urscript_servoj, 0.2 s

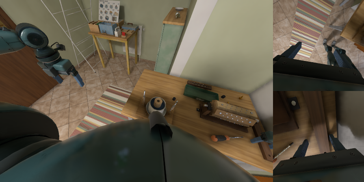R joints 52 68 -99 38 -65 51 154, 328 -694 18, -2 -7 -100, -18 -98 8, 72. L joints -14 100 14 119 98 -85 32, 349 394 302, 0 0 -100, 0 -100 0, 110. Torso joints 508. Base. Camera 103 14 629, 61 12 -79, 19 -98 0
servoj([0.9083, 1.1897, -1.7305, 0.6622, -1.1281, 0.8890, 2.6872]) # right
rq_move(89) # right
servoj([-0.2519, 1.7419, 0.2467, 2.0838, 1.7114, -1.4814, 0.5502]) # left
rq_move(0) # left
set_torso([0.508])
set_base([0.000, 0.000, 0.0000])

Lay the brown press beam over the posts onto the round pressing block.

servoj([0.9097, 1.1858, -1.7308, 0.6565, -1.1276, 0.8917, 2.6947]) # right
rq_move(181) # right
